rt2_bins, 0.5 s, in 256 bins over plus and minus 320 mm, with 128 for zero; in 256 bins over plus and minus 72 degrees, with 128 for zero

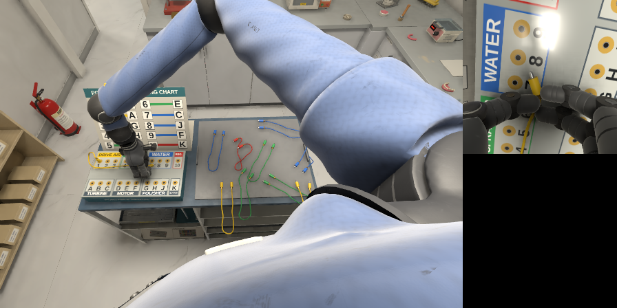R 673 110 65, 0 0 -100, -95 31 0, 0, tips 0 -11 158, 15 10 160, -15 5 159. Base. Head -25 58. Camera 121 -32 898, 47 -22 -85, -43 -90 0

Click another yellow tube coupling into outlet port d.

0 128 128 140 128 128 128 255 128 126 129 128 129 129 128 129 129 128 128 128 128 128
